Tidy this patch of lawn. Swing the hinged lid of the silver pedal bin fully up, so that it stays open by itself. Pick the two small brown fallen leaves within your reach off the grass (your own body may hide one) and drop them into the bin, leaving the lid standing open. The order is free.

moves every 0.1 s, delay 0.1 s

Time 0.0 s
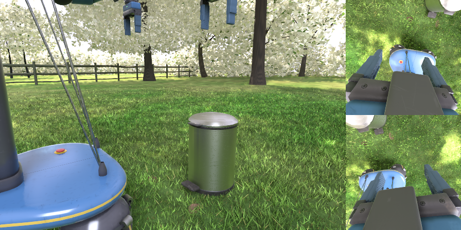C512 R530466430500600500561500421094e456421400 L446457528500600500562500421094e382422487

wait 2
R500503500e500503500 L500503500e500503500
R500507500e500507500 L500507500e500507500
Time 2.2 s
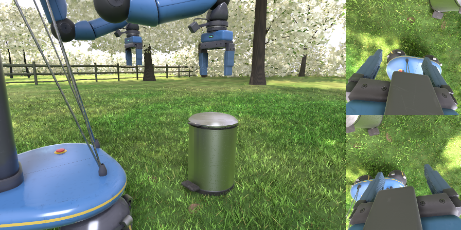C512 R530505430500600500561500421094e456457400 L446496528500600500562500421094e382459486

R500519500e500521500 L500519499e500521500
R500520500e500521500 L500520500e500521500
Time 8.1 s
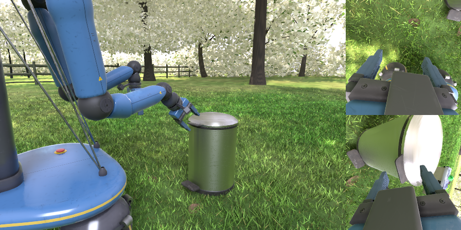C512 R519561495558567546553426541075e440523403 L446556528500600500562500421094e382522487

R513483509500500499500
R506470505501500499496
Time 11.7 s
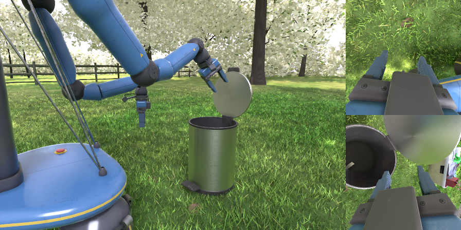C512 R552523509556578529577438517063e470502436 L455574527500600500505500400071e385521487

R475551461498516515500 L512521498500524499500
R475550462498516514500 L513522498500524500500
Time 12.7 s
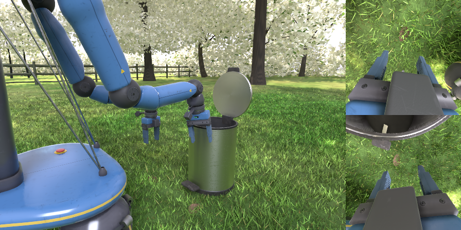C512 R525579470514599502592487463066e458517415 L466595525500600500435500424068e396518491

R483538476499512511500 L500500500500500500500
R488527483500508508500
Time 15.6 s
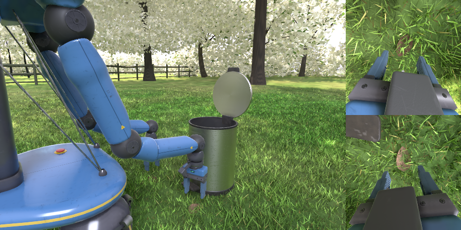C512 R518633460500600500586500449066e457557411 L466633525500600500434500425068e396556491

hold
hold
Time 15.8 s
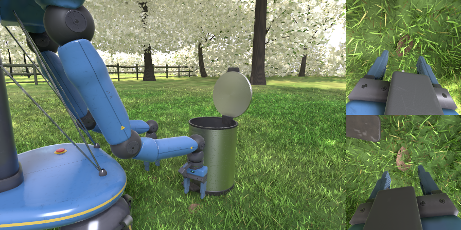C512 R518633460500600500586500449066e457557411 L466633525500600500434500425068e396556491

hold
R500509500500502500500 L500509500500502500500
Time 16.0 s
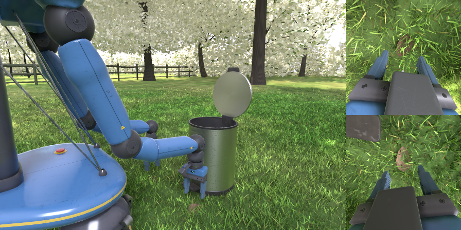C512 R518633460500600500586500449066e457557411 L466633525500600500434500425068e396556491

R500520500500503500500 L499520499500504500503
R500529501500503500500 L499529499500506500500
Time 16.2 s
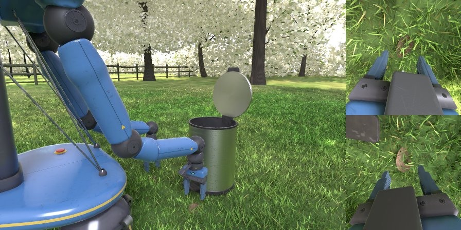C512 R518636460500600500585500447066e458557412 L466636525500600500433500426068e397556491

R500534501500503500500 L500533500501507500500
R500530501 L499530500501505500500
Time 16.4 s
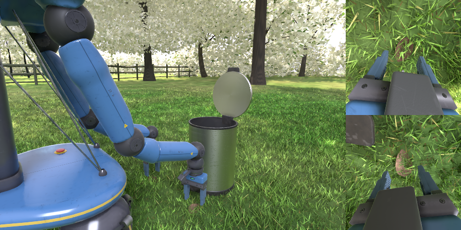C512 R518643460500600500584500445066e460556413 L466643525500600500429500429068e398555492

R500522500500501499460 L499523499500502500460
R500513500500501499460 L500513500500501499460
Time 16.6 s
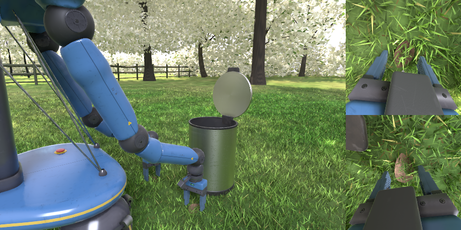C512 R518649460500600500583500444066e463554416 L465649525500600500427500432071e402554493

R500506500500500500460 L501506500500500499460
R500502500501500500460 L500502500500500500460
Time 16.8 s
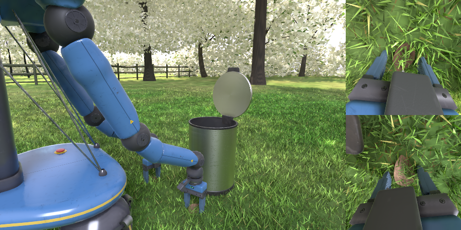C512 R518652460500600500583500444055e464553417 L466652525500600500427500432071e403552494

R501501499500500500460
R499501500500500500490 L500501500500500500460
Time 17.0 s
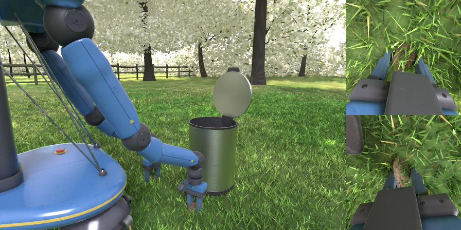C512 R518652460500600500583500444027e464553417 L466652525500600500427500432052e404552495

R499501500500500500490 L500501500500500500460
R499501500500500500495 L499501500500500500490
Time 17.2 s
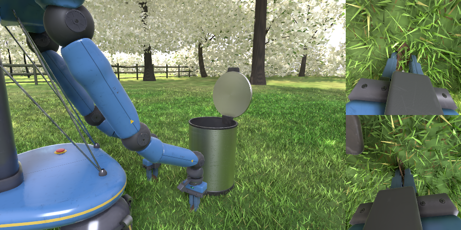C512 R518652460500600500583500444009e465552417 L466652525500600500427500432031e404552495

L500501500500500500490
L500501500500500500490
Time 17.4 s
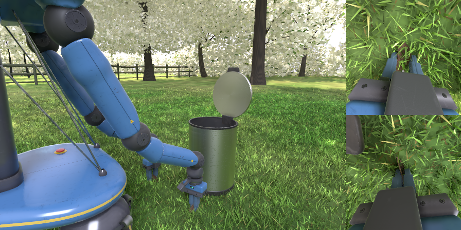C512 R518652460500600500583500444006e464553417 L466652525500600500427500432025e404552495

L500501500500500500491
R500501499 L499501500500500500495
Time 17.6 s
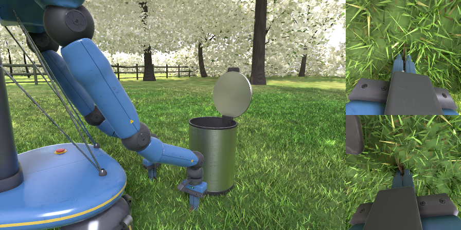C512 R518652460500600500583500444006e464553417 L466652525500600500427500432015e404552495

L498501499500500500479
hold
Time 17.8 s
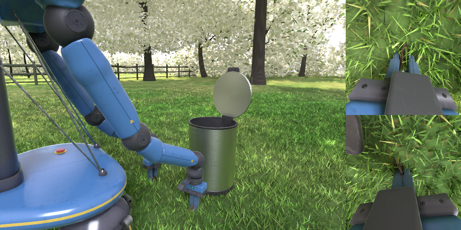C512 R518652460500600500583500444006e464553417 L466652525500600500427500432018e404552495

hold
hold
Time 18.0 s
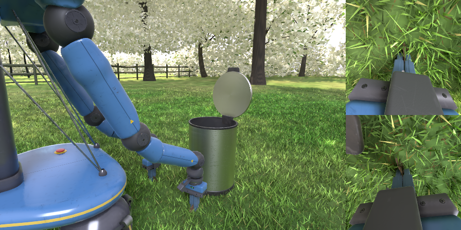C512 R518652460500600500583500444006e464553417 L465652525500600500427500432006e404552494

hold
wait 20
R500498500500500500509 L501498500500500500509
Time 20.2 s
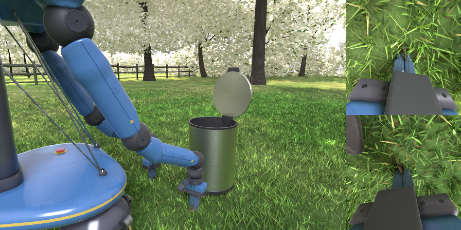C512 R518652460500600500583500444006e464553417 L465652525500600500427500432006e404552494

R500493500 L501495500
R500488500 L500492500
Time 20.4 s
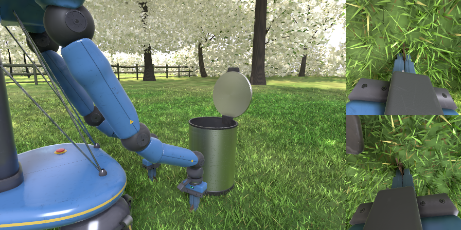C512 R518651460500600500583500444006e464553417 L466651525500600500427500432006e404552494

R500486500 L499490500
R501481501501500498500 L500488500
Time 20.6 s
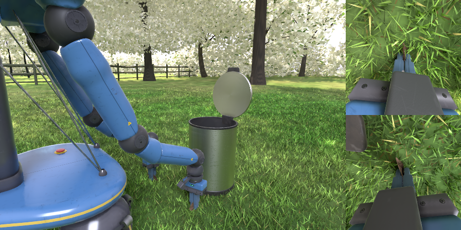C512 R518648460500600500583500444006e463554416 L466650525500600500427500432006e402553494

R502474502503500496500 L501485500500500499509
R502472502504500496500 L502482500500500498500
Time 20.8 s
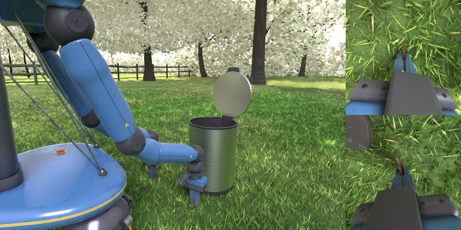C512 R519643461502600501583499444006e460555414 L466646525500600500427500432006e401554493

R503472502505500495500 L504479500501500497500
R503472503505500495500 L506478500501500497500
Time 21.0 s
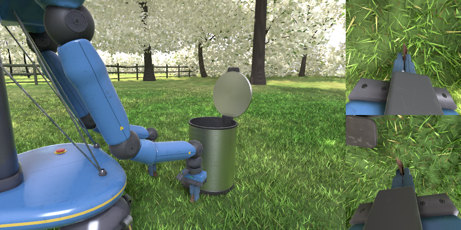C512 R519637461506600505583498444006e456557411 L466642525502600500427502432006e398555492

R503471503505500495500 L507478500501500497500
R503471502505500495500 L507478500501500497500
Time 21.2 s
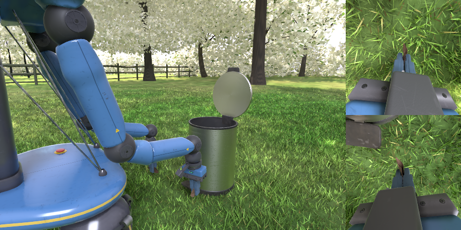C512 R520631462509599509583497444006e453559408 L468637525505600501427504432006e396556491

R503471502505501495500 L506479499501500497500
R503471503505501495500 L507478499501500496500
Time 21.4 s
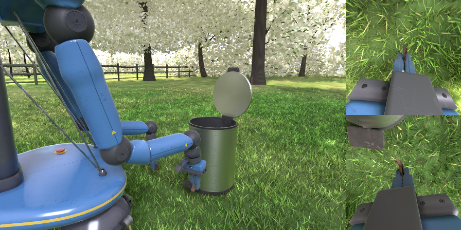C512 R520626462512599512583496444006e451560406 L469634525506600502427506432006e395557490

R503471503504500495500 L507478500501500496500
R503471502504500495500 L507478500501500497500
